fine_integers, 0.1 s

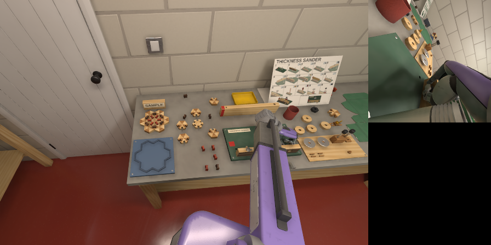R 631 -166 45, -29 -37 -88, 36 -90 26, 0, tips 15 34 120, 16 65 123, 7 32 75, -8 28 69, -16 31 58. Base. Camera 26 196 831, 57 20 -80, 33 -94 0
63109,-16610,4532,27248,4468,-5068,0,1467,3415,12035,1598,6484,12265,705,3180,7506,-824,2840,6904,-1646,3050,5821,0,0,0

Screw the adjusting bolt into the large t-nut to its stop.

63187,-16771,4672,30246,5950,-6554,235,1465,3019,12039,1550,6722,12264,699,3173,7504,-826,2842,6913,-1634,3052,5843,-13,-8,-1
